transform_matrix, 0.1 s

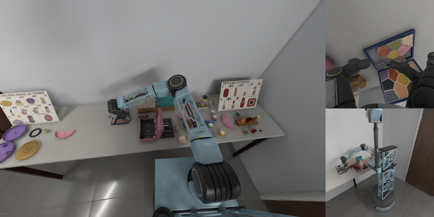R 605 541 856, 28 8 -96, 33 93 17, 48, tips 0 -37 158, 30 124 157, 0 35 160, -30 124 157. Base. Camera 16 200 1706, 63 -3 -78, -5 -100 0
matrix: -0.901 0.328 0.283 0.605 0.363 0.928 0.080 0.541 -0.236 0.175 -0.956 0.856; gripper: 0.048; thumb: 0.000 -0.037 0.158; index: 0.030 0.124 0.157; middle: 0.000 0.035 0.160; ring: -0.030 0.124 0.157
base: 0.000 0.000 0.000

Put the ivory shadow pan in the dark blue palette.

matrix: -0.783 0.540 0.310 0.604 0.582 0.811 0.057 0.502 -0.221 0.225 -0.949 0.902; thumb: 0.000 -0.037 0.159; index: 0.030 0.125 0.157
